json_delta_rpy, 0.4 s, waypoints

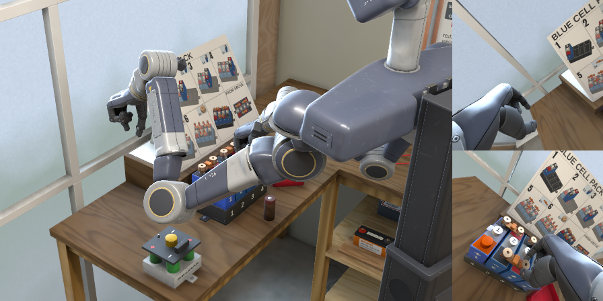R 490 14 146, 0 0 -100, 96 28 0, 6, tips 14 32 124, 17 61 125, 7 45 70, -10 42 62, -21 41 56. L 547 334 324, 0 0 -100, -97 -26 0, 14, tips 15 -26 125, 15 -67 125, 6 -44 74, -10 -40 66, -22 -39 59. Base. Camera -666 954 1085, 68 -51 -52, -60 -80 1

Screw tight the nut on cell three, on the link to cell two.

{"right": {"position": {"x": -0.4, "y": -0.1, "z": -0.2}, "grip": 0.15, "thumb": {"thumb_x": 0.0, "thumb_y": -5.6, "thumb_z": -1.0}, "index": {"index_x": 0.9, "index_y": 4.5, "index_z": -0.7}, "middle": {"middle_x": 0.0, "middle_y": 0.0, "middle_z": -0.8}, "ring": {"ring_x": -0.1, "ring_y": 0.0, "ring_z": 0.2}, "little": {"little_x": 0.4, "little_y": 0.0, "little_z": 0.0}}, "left": {"position": {"x": -0.1, "y": 0.0, "z": 0.1}, "thumb": {"thumb_x": 0.1, "thumb_y": 0.2, "thumb_z": 0.0}, "index": {"index_x": -0.2, "index_y": 0.1, "index_z": -0.1}, "middle": {"middle_x": 0.0, "middle_y": -0.1, "middle_z": -0.3}, "ring": {"ring_x": 0.0, "ring_y": -0.2, "ring_z": -0.1}, "little": {"little_x": 0.4, "little_y": 0.0, "little_z": -0.7}}}
